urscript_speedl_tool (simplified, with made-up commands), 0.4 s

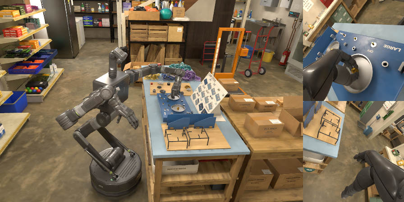R -118 719 1005, 0 100 0, 97 0 -26, 96, tips 15 -12 123, 21 106 124, 4 106 125, -13 107 122, -28 104 102. L 231 892 1685, 0 100 0, 37 0 93, 9, tips 16 -36 124, 23 -59 125, 6 -60 125, -10 -41 57, -21 -40 52. Base. Camera 962, 2 49 87, 100 -3 0

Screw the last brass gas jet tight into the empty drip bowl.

right: speedl(in_tool([-0.001, 0.002, 0.001, 0.00, 0.00, 0.00]), a=5)
right: rq_move(0)
right: set_thumb([0.000, 0.000, 0.000])
right: set_index([0.000, 0.000, 0.000])
right: set_middle([0.000, 0.000, 0.000])
right: set_ring([0.000, 0.000, 0.000])
right: set_little([0.000, 0.000, 0.000])
left: speedl(in_tool([-0.004, -0.002, -0.001, 0.02, -0.01, 1.07]), a=5)
left: rq_move(227)
left: set_thumb([0.002, 0.038, 0.013])
left: set_index([0.004, -0.021, 0.007])
left: set_middle([-0.002, -0.018, 0.007])
left: set_ring([0.003, 0.003, 0.003])
left: set_little([0.000, 0.000, 0.000])
set_base([0.000, 0.000, 0.000])
